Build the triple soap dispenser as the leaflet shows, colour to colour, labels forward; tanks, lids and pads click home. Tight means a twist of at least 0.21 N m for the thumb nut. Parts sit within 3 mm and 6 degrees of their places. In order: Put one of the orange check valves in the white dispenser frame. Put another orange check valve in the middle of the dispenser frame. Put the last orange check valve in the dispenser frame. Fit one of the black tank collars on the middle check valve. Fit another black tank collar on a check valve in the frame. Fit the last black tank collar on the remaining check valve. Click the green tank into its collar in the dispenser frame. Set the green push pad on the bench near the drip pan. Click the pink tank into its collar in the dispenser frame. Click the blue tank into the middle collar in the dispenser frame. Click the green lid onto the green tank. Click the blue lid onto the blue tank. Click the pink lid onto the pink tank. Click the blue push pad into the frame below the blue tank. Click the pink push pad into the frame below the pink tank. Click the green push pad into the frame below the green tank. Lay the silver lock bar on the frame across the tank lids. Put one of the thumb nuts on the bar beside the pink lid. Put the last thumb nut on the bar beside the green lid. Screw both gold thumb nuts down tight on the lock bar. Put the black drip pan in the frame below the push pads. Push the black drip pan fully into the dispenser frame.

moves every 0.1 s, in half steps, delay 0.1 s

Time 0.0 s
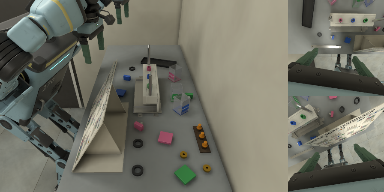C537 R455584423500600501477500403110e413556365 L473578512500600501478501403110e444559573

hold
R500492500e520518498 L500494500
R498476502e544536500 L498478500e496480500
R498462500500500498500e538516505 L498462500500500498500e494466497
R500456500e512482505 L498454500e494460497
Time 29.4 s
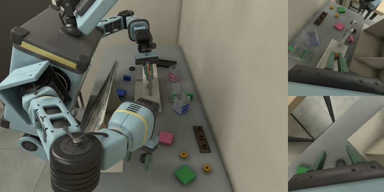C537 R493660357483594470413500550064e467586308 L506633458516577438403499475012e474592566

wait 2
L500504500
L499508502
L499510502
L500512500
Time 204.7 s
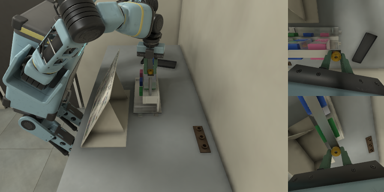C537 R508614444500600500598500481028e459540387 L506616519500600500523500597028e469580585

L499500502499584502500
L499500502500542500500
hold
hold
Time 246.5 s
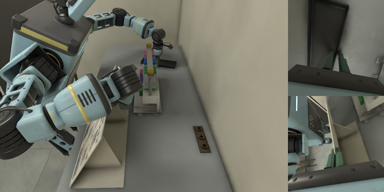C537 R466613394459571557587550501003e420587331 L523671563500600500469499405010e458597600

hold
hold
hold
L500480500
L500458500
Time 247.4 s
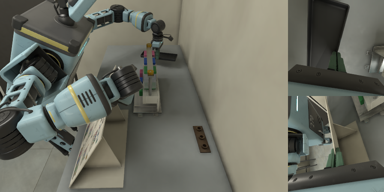C537 R466613394459571557587550501003e420588331 L523657563502600499468500405002e456592602

L485400487497504489500
L478406482495506488500
L469406477496506486500
L459412470497508484500
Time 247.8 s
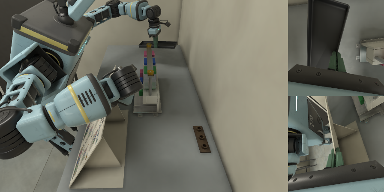C537 R466613394459571557587550501003e420587331 L519633559512599496464500407002e450585605

L451426463497514484500e465478518
L443440461498520487500e468480515
L443456461502532488500e473486512
L444468459506542487500
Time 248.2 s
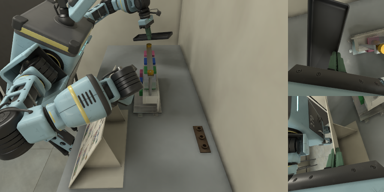C537 R466613394458571557587550501003e420588331 L507617551522597493453504412002e442580609

L442478458508546488500
L442482458509546490500
L441484454511546493500
L439488449513546494500
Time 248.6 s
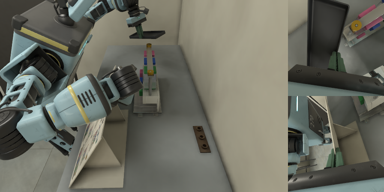C537 R466613394459571557587550501003e420588331 L494612542528596490426515434002e439579611

L440496445513546494500
L443506442514546496500
L448518439515544499500e533476475
L453530436514544502500e543476466
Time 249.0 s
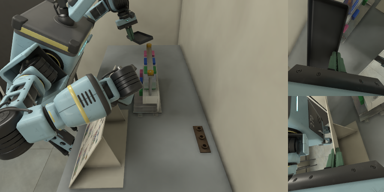C537 R466613394459571557587550501003e420588331 L481613530528595491409524466002e442576608

L460542434513546504500
L467550434513544506500
L469558435512534508500
L469562433509522511500
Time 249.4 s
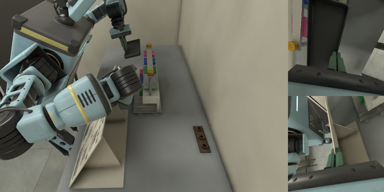C537 R466613394459571557587550501003e420588331 L473623516522597492402522500002e454572599

L469566433506510515500e568504419
L471570434506498515500
L471572434504494514500
L474572433502494513500
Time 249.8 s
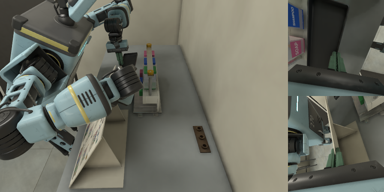C537 R466613394459571557587550501003e420588331 L466638501511599497401511506002e469574582

L477574436502494513500
L478576438503494511500
L484578446502496507500e530548428
L491576455501498504500e522546446
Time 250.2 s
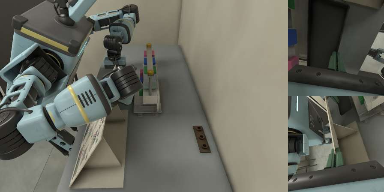C537 R466613394459571557587550501003e420588331 L460655487501600500400501502002e481583562

L499560470e512540464
L502542486e506530483
L504520495e502512494
L502506501e500504500
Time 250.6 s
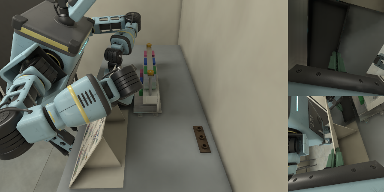C537 R466613394459571557587550501003e420588331 L460667482499600500400499501002e484592553

Le499500502
hold
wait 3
L506506502502494501500
L510512503504488501500
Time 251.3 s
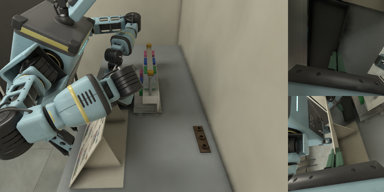C537 R466613394459571557587550501003e420588331 L460667482500600500400500501002e484593553

L510510501504490499500
L510504501503494499500
L510502501
L513500500
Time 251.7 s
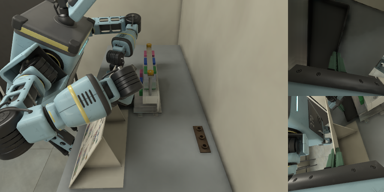C537 R466613394459571557587550501003e420588331 L462669482499600502400499495002e484594553

L515500499
L518500497
L520500496
L520498498
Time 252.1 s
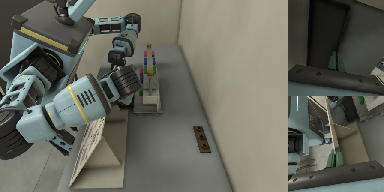C537 R466613394459571557587550501003e420588331 L463669482498600502400498497002e484594553

L523498501499496496500
L527500502499500496500
L528500503499500496500
L522500505501506498500
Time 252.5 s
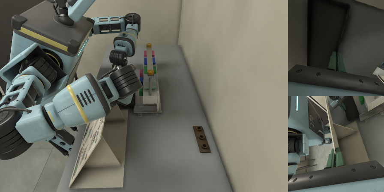C537 R466613394459571557587550501003e420588331 L466669482499600502400499497002e484594554

L534500505e498492506
L545500504e498490506
L545502504
L539504504
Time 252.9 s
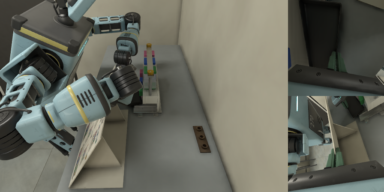C537 R466613394459571557587550501003e420588331 L471669483498600502400498497005e483593555

L525504506
L516504507
hold
hold
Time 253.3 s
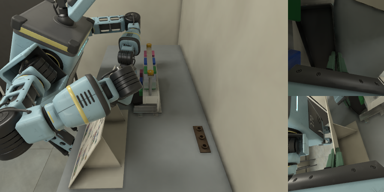C537 R466613393459571557587550501003e420588331 L475669482498600502400498496008e483593556

L501502509
L491498508
L482498505
L476496503
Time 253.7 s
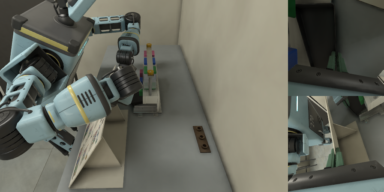C537 R466613394458571557587550501003e420588331 L473669483498600502400499497006e483593556

L475496500
L473496500
L473496500
L471496499
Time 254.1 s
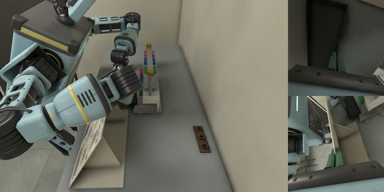C537 R466613394459571557587550501003e420588331 L466668483499600502400499498002e483593555

L469496498e502494488
L473496500e501494490
L483498501e501496496
L496500501
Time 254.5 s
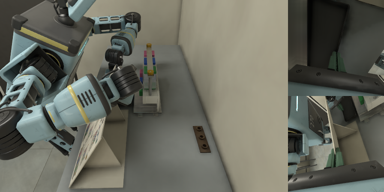C537 R466613394459571557587550501003e420588331 L460667483500600502400500500002e484592553

hold
hold
hold
L504504493503496499500
L509506486504492499500
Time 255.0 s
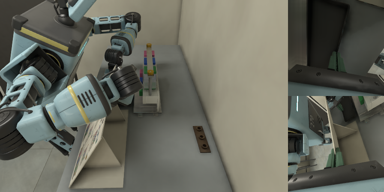C537 R466613394459571557587550501003e420588331 L460667483499600502400499500002e484592553

L509506484504492499500
L509506486504494499500
L511504493503496499500
L513500498
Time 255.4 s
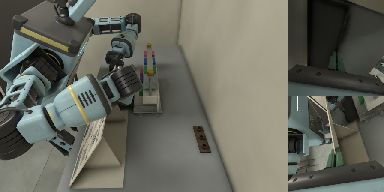C537 R466613394459571557587550501003e420588331 L462669480500600506400500495002e485593548

L515500499
L518500497
L518500495
L520498496
